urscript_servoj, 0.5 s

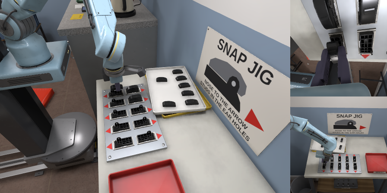R joints 20 50 -35 103 28 62 83, 431 -320 56, 0 21 -98, -1 -98 -21, 16. Torso joints 518. Camera 431 -810 442, 16 72 -68, 97 -23 -2
servoj([0.3536, 0.8650, -0.6171, 1.8015, 0.4940, 1.0843, 1.4406])
rq_move(200)
set_torso([0.518])

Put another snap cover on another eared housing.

servoj([0.3654, 0.8700, -0.6066, 1.8253, 0.5038, 1.0693, 1.4154])
rq_move(255)
